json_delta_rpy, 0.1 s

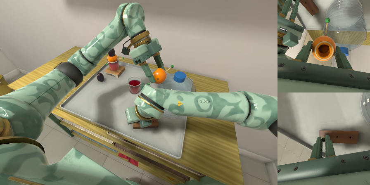R 352 141 68, 16 29 -94, 68 -72 -10, 9. L 477 119 221, -16 -60 -79, 97 -25 0, 59. Base. Head 26 48. Camera 145 35 492, 60 30 -74, 44 -90 0

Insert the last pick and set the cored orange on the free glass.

{"right": {"position": {"x": 0.6, "y": 0.3, "z": 4.6}, "grip": 0.00}, "left": {"position": {"x": -0.6, "y": 2.8, "z": -0.7}, "rotation": {"roll": 0.2, "pitch": 0.7, "yaw": 0.0}, "grip": 0.51}}
